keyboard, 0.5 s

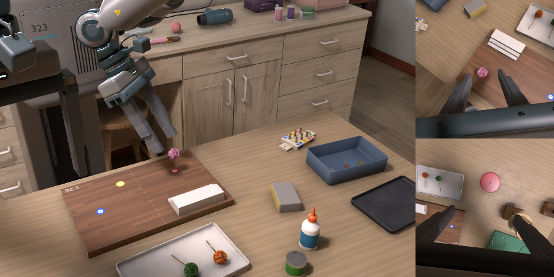R -224 342 434, 0 100 0, -82 0 -57, 128. L -94 509 796, 47 87 -18, -35 0 -94, 57. Camera 606, 0 54 84, 100 0 0

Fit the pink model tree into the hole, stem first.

L> d19 f35 x23
